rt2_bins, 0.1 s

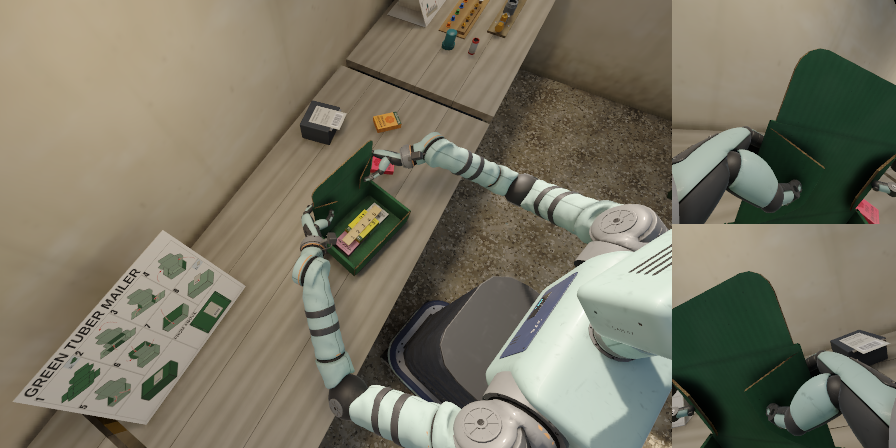R 606 -76 176, 8 90 -42, 100 -10 -2, 15, tips 13 30 103, 17 55 104, 4 59 104. L 607 69 176, 6 -90 -43, -100 -8 2, 16, tips 13 -29 103, 18 -55 104, 3 -60 104. Base. Camera 309 301 937, 30 -26 -92, -72 -69 -4

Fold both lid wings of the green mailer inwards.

0 127 128 129 128 128 128 248 128 128 128 128 127 128 128 127 128 127 128 129 128 128 128 245 128 128 128 128 128 128 128 128 128 128 128 128
